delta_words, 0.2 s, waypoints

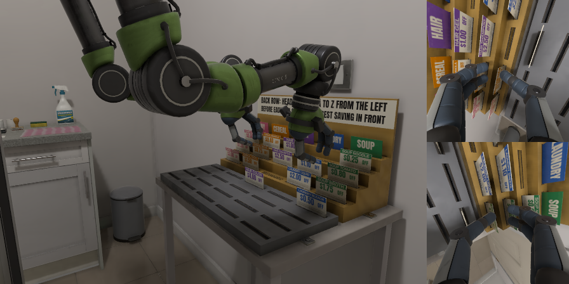R 255 177 697, 39 82 41, 77 -54 35, 20, tips 0 -12 145, 12 25 147, -12 25 147. L 120 176 903, 53 83 15, -68 53 -51, 20, tips 0 12 145, 12 -25 147, -12 -24 147. Base. Camera 305, 0 20 98, 100 1 0

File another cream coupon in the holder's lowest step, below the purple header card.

R left 23 down 33 near 38 tipnear 1 tipleft 1 close 1t500500500i500500500m500500500 L left 6 down 31 near 53 tipaway 0 close 1t500500501i500500500m500500500 B500500500
